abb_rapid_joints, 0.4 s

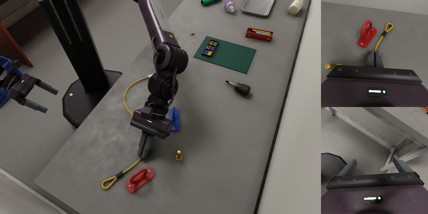R joints -17 10 8 104 -69 -28 159, 398 -104 771, 37 68 -64, 93 -21 32, 110. L joints 56 22 -47 32 -47 1 -151, 740 187 816, 52 -50 -69, -69 -72 0, 3. Torso joints 735. Camera 1005 190 1419, -55 13 -82, 29 95 -5
T_ROB_R: MoveAbsJ [-16.8,10.2,8.0,103.9,-68.6,-27.6,159.3], vmax, fine, tool0;
T_ROB_R: g_MoveTo 110.0;
T_ROB_L: MoveAbsJ [56.4,21.9,-47.4,31.7,-46.8,0.7,-151.0], vmax, fine, tool0;
T_ROB_L: g_MoveTo 3.0;
Set_torso [734.9];

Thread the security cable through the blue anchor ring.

T_ROB_R: MoveAbsJ [-17.0,10.2,8.1,104.1,-68.6,-27.6,159.3], vmax, fine, tool0;
T_ROB_L: MoveAbsJ [50.8,29.3,-42.4,51.0,-46.8,-6.0,-142.4], vmax, fine, tool0;
T_ROB_L: g_MoveTo 0.0;
